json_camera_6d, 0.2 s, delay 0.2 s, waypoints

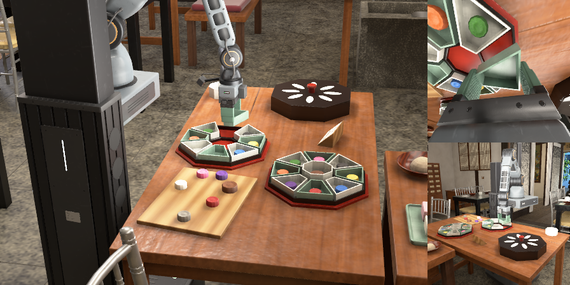R 55 -90 1968, 3 91 42, 28 -41 87, 73. Base. Camera 834, -2 -91 -42
{"arm": {"position": [0.055, -0.090, 1.968], "rotation": [-0.961, -0.090, 0.262, 0.276, -0.409, 0.870], "gripper": 0.073}, "base": [0.000, 0.000, 0.000]}

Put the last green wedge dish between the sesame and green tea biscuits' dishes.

{"arm": {"position": [0.048, -0.085, 1.972], "rotation": [-0.969, -0.082, 0.234, 0.247, -0.414, 0.876], "gripper": 0.068}, "base": [0.000, 0.000, 0.000]}
